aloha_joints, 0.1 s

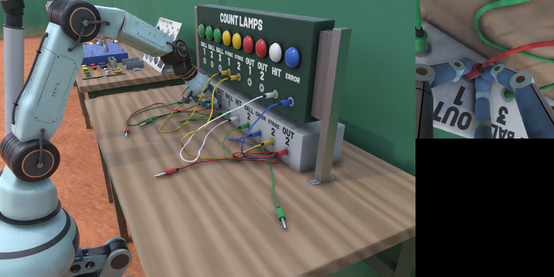R joints -21 10 97 -31 32 -53, 599 152 40, 55 -2 -84, -5 100 -6, 9, tips 0 -24 145, 2 2 145, -10 2 148. Torso joints 18. Base. Camera 113 -923 473, 35 83 -43, 91 -41 -3
[-0.360, 0.172, 1.687, -0.543, 0.565, -0.924, 0.06, 0.000, -0.024, 0.145, 0.002, 0.002, 0.145, -0.010, 0.002, 0.148, 0.018, 0.000, 0.000, 0.000]

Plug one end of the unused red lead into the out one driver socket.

[-0.372, 0.131, 1.723, -0.551, 0.574, -0.912, 0.13, 0.000, -0.030, 0.145, 0.013, 0.008, 0.145, -0.017, 0.007, 0.147, 0.018, 0.000, 0.000, 0.000]
